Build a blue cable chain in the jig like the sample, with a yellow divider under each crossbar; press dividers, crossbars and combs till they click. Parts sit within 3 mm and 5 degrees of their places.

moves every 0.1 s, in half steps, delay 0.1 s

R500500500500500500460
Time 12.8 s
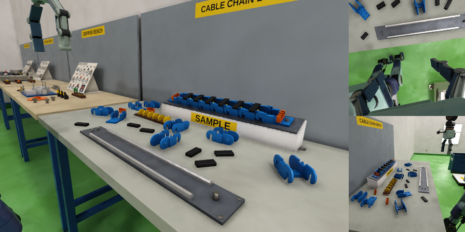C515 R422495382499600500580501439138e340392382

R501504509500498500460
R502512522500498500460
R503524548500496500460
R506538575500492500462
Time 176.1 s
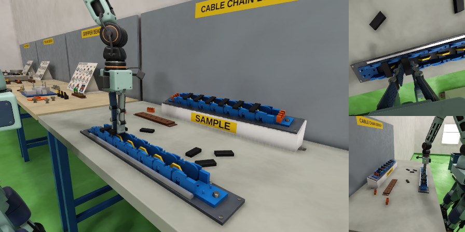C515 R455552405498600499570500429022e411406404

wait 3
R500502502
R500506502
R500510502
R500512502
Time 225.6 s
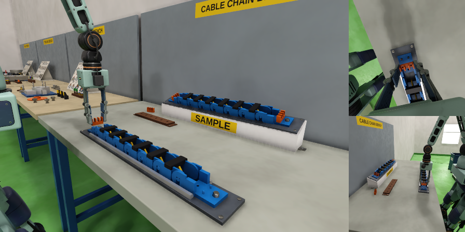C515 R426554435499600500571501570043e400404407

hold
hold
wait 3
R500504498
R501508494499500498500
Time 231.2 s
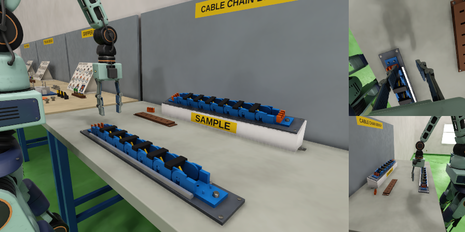C515 R437547450500600500578500562060e406402414

R534474592500538500500
R536474599500540500500
R537474597500540500500
R536474599502542500500
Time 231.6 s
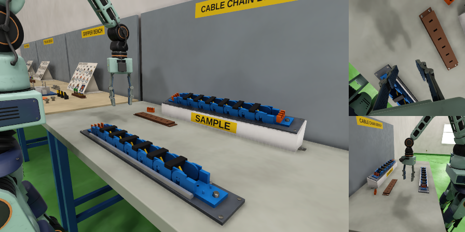C515 R444542468499600499591501541060e406406421

R536474599502542500500e498538553
R537474597500540498500
R536474599500540498500
R536474599502542499500
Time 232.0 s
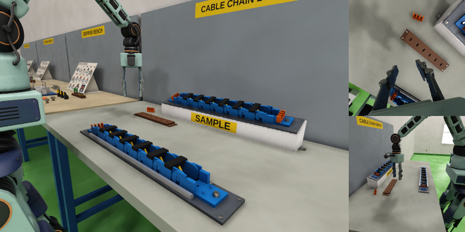C515 R453536490500600499600501510060e406415433

R537476597502540499500
R536476599502540500500
R538476599502542500500
R537486595502540499500
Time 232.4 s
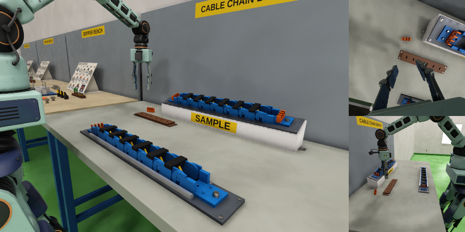C515 R462530514499600499597501474060e412433448

R530526581502532499500
R522572563504524499500
R516598537504516499500
R510596519
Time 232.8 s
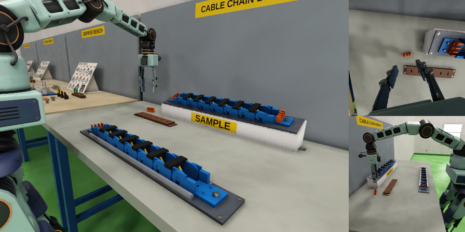C515 R467542528500600499590500456060e419454456

R504574507
R501548504502500500500
R500520500
R502506500
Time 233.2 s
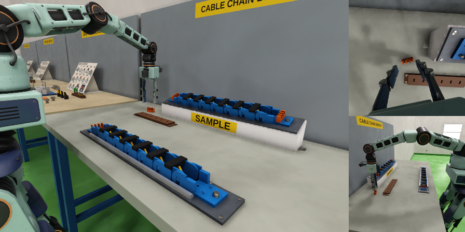C515 R467553529499600500589500455060e421460458

hold
hold
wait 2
R502510499
R506522499500502500500
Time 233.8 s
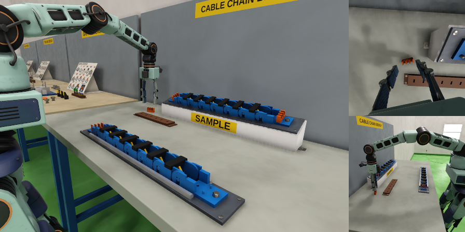C515 R468553529500600500589500455060e421461458

R506538501
R506546501500500500492
R504540501500500498500
R502526500
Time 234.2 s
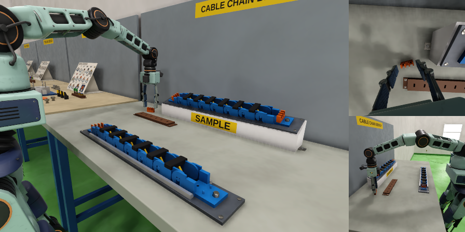C515 R469561529499600500589500455060e422466458

R500512500
R500504500
hold
R500500500500500500460
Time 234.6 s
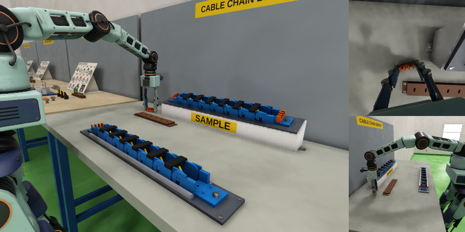C515 R469564529500600500589500454052e422467459

R500500500500500500460
R500500500500500500460
R500500500500500500490
R500500500500500500490
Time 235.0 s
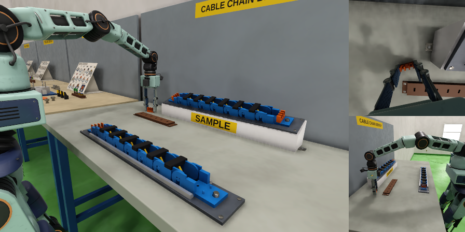C515 R469564529500600500589500454043e422467459

R500500500500500500490
hold
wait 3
R500482500
R500460500
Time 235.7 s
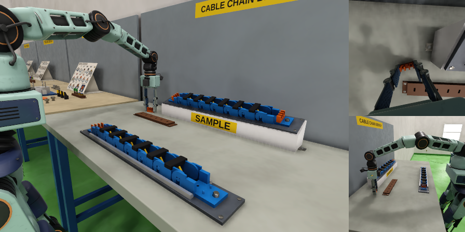C515 R469564529500600500589500454043e422467459

R500428498e489462495
R501402494500502500500
R503386488500504502500
R505384479498506501500
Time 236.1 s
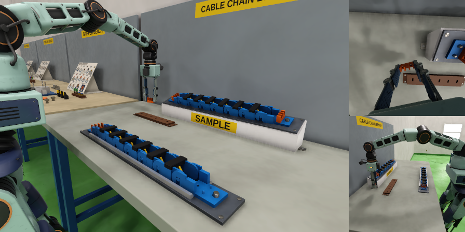C515 R469547528500600501589500453043e420458457

R512398458498512500500
R517422434498518500500
R523458409500526502500
R529494394498530501500
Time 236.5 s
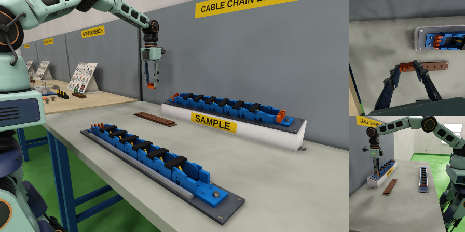C515 R472527517500600501583500444043e418441451

R532514388498532500500e483442465
R532514390498532500500e487452468
R530514388498532500500
R530514388498532501500
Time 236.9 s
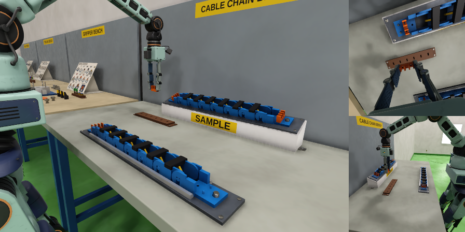C515 R478529493500600501567500426043e415427442

R532514388498532501500
R532512388498532500500
R530512390498532500500
R529512392498532500500e512482474
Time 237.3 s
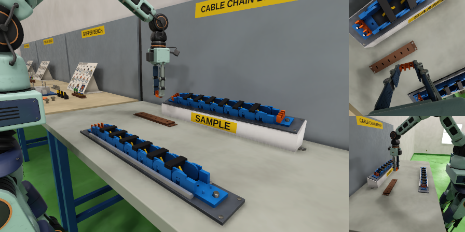C515 R486532465500600500544500410043e417418433

R532514388498532500500e514486477
R530514388500532500500e520488476
R530512390500530500500e524490475
R532512388498532500500e528494476
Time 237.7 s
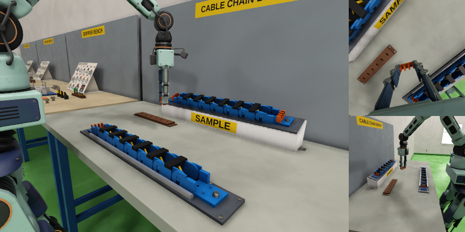C515 R491535444500600500524500403043e419415428

R532514388498532500500e530498476
R530514388498532500500e535502475
R530512388500532500500e537504476
R530512390500530500500
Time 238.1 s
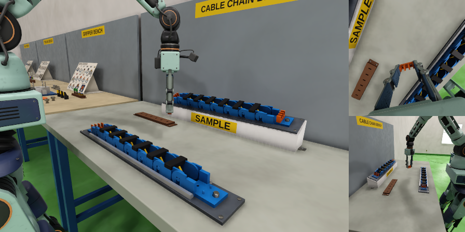C515 R499538417500600500497500400043e428414421

R530514388498532500500
R532512388498532500500
R532512390498532500500
R530514390498532500500
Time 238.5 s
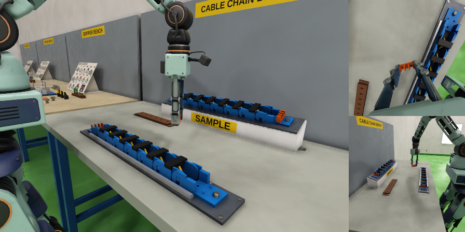C515 R504540395500600500476500403043e436416416

R530514390500532500500
R530512390500530498500e551526465
R530512388499532498500
R530512388498532500500
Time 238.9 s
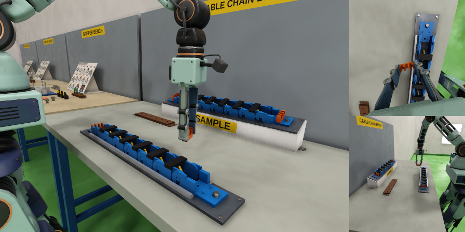C515 R512544368500600500451499413043e450423407

R530512388498532500500
R530516390499532498500
R526528407500526498500
R518538430500520498500
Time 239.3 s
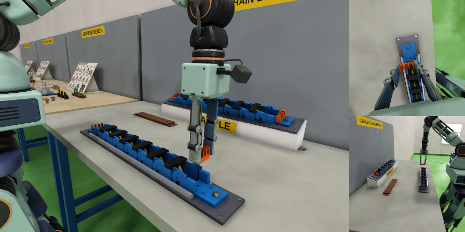C515 R517548345499600500432499426043e462431395

R511538462
R505530487
R500516500498500500500
hold
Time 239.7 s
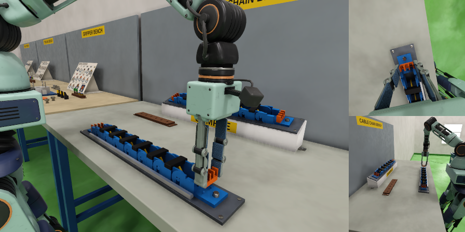C515 R519554340500600499429499430043e466435392

R500500502
hold
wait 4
R499504504
R500508508502500500500
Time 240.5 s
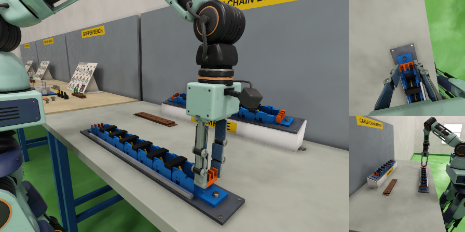C515 R519554340500600499429499430043e465435392

R500512508
R500516502
R500516500
R500514500
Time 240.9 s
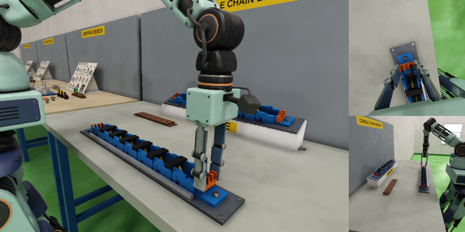C515 R519558341499600500429500430043e467437392

R500514500e505510505
R500516500
R500518500
R500522500
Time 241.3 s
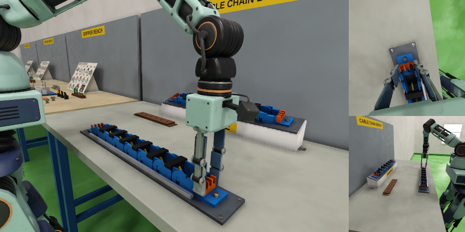C515 R519560341500600500429500429043e467439392

hold
R500518500
R500506500
R500494500
R500492500
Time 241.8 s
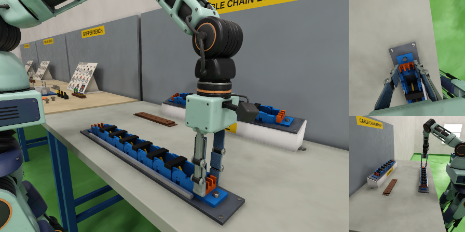C515 R519560341500600500429500429043e467439392

hold
hold
R500498500
hold
hold
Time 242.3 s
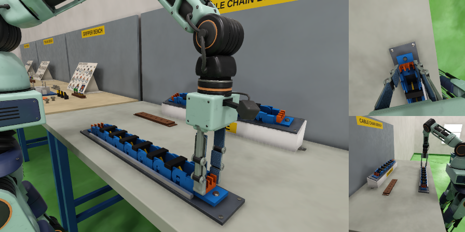C515 R519559341500600500429500430043e467438392

hold
R500504500
R500508500500500500512
hold
hold
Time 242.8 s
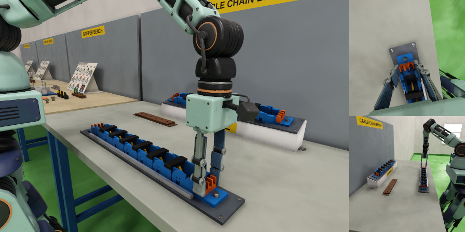C515 R519560341499600500429500430049e467439392

hold
hold
hold
R500486500
R500468500500500500525
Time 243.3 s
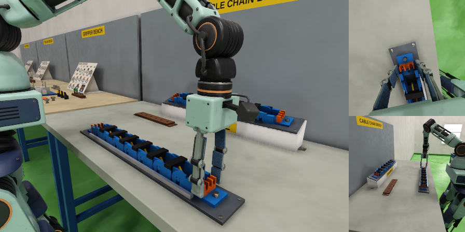C515 R519560341499600500429500430055e467439392

R498440500
R496414501
R487400503e460450513
R476400507e453446516
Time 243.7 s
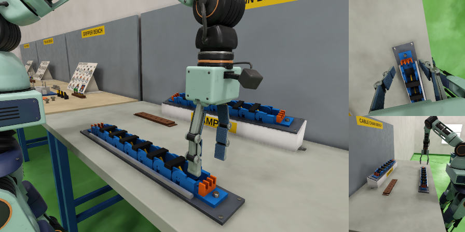C515 R518544342500600500429500430080e463431393

R455416510e445442516
R437438514e441442517
R443468515
R463488510
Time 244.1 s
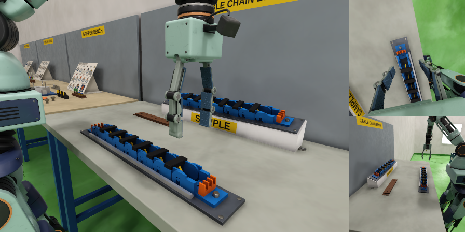C515 R508528344501600500429500429080e450419397

R483500504
hold
hold
hold
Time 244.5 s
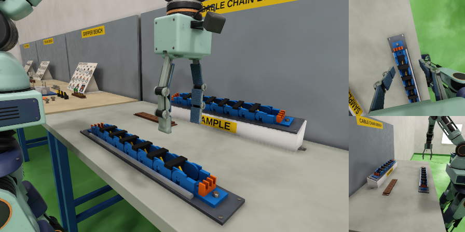C515 R504527345500600500429500429080e447415398

hold
hold
hold
hold
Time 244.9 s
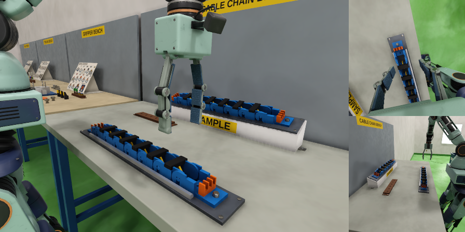C515 R504527345500600500429500429080e447416398

hold
hold
hold
hold
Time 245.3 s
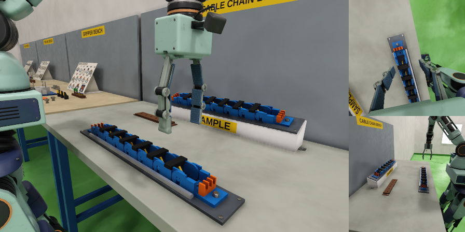C515 R504527345500600500429500429080e447416398

done
